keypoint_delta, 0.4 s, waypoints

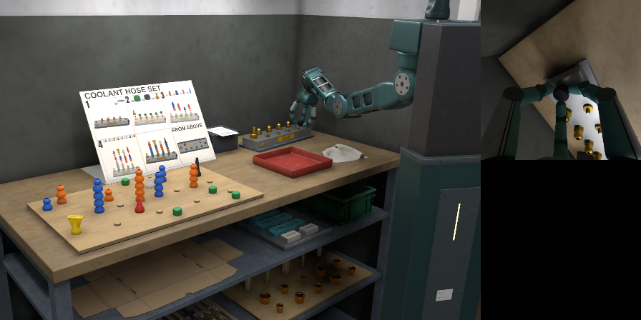R 265 484 2046, -15 96 23, -29 18 -94, 29, tips 0 -23 151, 20 12 151, -20 12 151. Base. Camera 548, 1 31 95, 100 -2 0

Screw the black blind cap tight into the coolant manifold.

R512500512456498484500500472t500498501i501501500m500500500 B501500500
